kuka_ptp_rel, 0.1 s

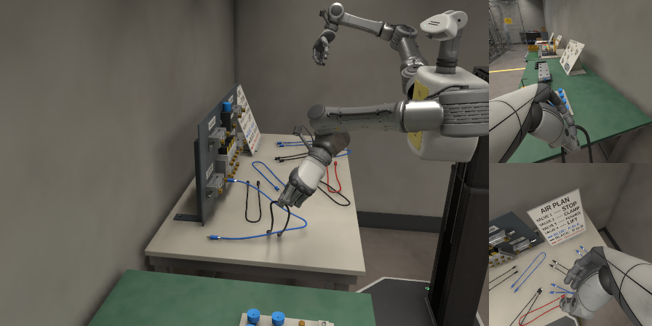R joints 78 111 -66 83 -54 91 -127, 464 -497 465, -13 74 -66, 60 -47 -64, 24, tips 15 30 134, 25 71 135, 6 70 135, -11 71 131. L joints 66 101 -72 116 -130 77 -36, 553 545 239, 56 0 -83, 0 -100 0, 0, tips 18 -40 123, 20 -58 124, 7 -49 68, -11 -47 60. Torso joints 703. Base. Camera 471 1555 759, 16 -91 -37, -99 -17 0

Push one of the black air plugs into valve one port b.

R: GRIP(23.8)
L: PTP_REL {A1 0.53, A2 0.67, A3 0.60, A4 1.02, A5 0.81, A6 0.93, A7 -0.23}
L: GRIP(0.5)
